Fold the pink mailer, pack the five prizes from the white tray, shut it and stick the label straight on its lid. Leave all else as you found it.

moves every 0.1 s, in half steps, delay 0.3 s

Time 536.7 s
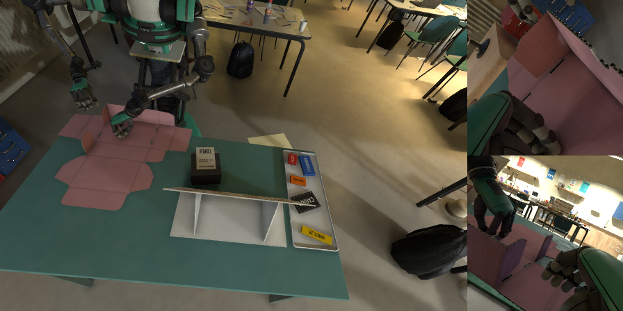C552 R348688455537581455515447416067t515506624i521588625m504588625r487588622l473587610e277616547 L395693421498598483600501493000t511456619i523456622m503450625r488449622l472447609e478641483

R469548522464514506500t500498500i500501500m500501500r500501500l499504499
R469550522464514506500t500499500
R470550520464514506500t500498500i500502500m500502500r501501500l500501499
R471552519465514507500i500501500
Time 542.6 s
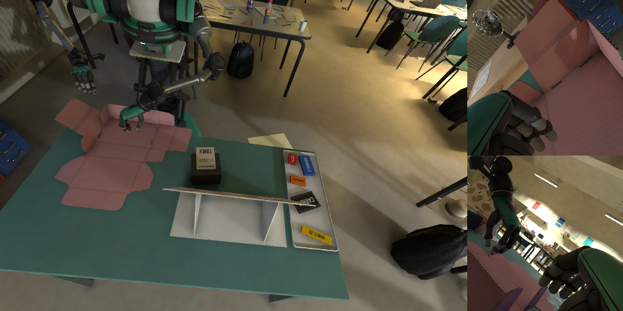C552 R356668458533575442541434437045t515517624i521576625m504577625r487577622l473579609e277609553 L409678416489598483599513509015t510469622i523438627m503440626r488440621l473438609e491637487

R519490494508490506500t501514497i500491498m500494499 L519486494500494507500
R519488494506490505500t500501500i500499500m500499500 L518486496501494506500t502499501
R514492498505492504500t500494501i500503501 L512490497
Rt499490502i500505501m500501501
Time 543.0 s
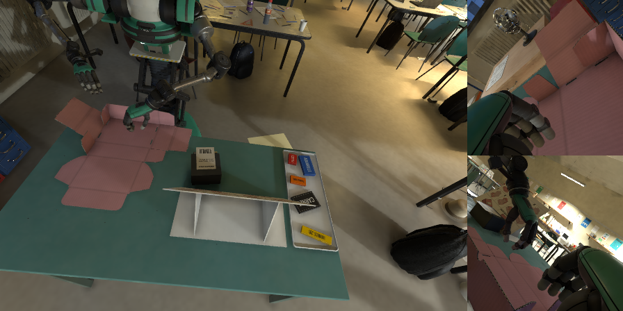C552 R361666456534581453552442437034t515524624i521571625m504574625r487573622l473575609e277610550 L415673414484597483597519517022t512472623i522435626m504435626r488435622l472432609e496637489

R500500500500500500500
hold
Re501506506 Lt501500501i499500500
hold
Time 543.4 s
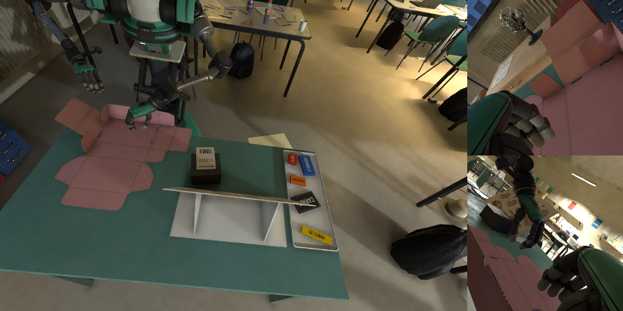C552 R364665456534583457556445438035t515522624i521572625m504573625r487573622l473575609e277611548 L417671413482597483596521518021t514471624i522435625m504435626r488435622l472432609e498636490

Re501510506 Lt501500500
hold
Re501512506
hold
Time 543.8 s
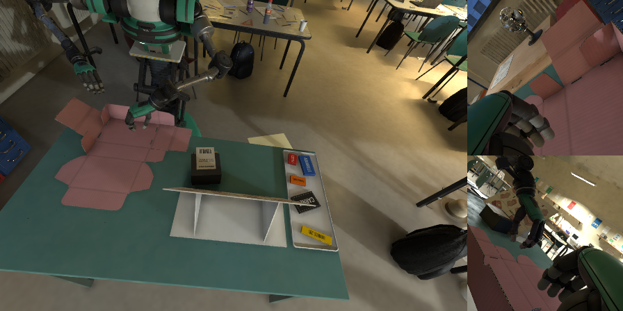C552 R364665456535583456556444438036t515521624i521572625m504572625r487573622l473575609e277612548 L417671413482597483596521518022t515472625i521435625m504435626r488435622l472432609e498636490

hold
Re501510506
hold
R497500500e501514508
